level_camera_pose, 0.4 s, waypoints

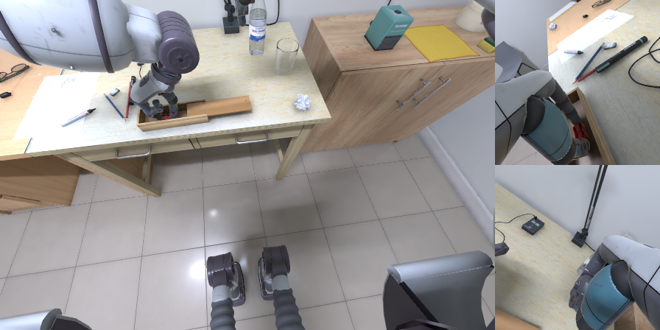R -8 214 474, 0 100 0, -16 0 99, 0, tips 33 55 103, 25 62 155, 8 54 93. L -274 431 373, -3 100 1, 98 3 18, 14, tips 22 -34 153, 23 -80 155, 8 -56 79. Camera 456, 0 91 41, 100 0 0
R498553369500600500484500599000t500500500i500500500m500500500 L432608343497600501598503518014t500500500i500500500m500500500

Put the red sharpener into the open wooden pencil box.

R500560366499600500465500594000t498500498i500497499m501500500 L432608343497600501598503518016t500502500i500498500m500501501
